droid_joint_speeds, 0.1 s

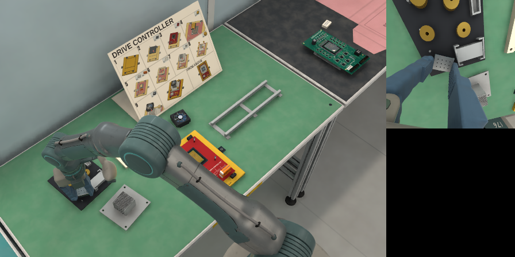R joints -24 51 80 -6 54 -131, 613 238 37, -5 -12 -99, -36 -92 13, 37. Torso joints 175. Base. Camera -120 407 1273, 46 -38 -80, -63 -78 1

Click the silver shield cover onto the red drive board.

[0.09, -0.29, 0.21, 0.04, 0.19, 0.62, 0.69, 0.000, 0.000, 0.000, 0.00]
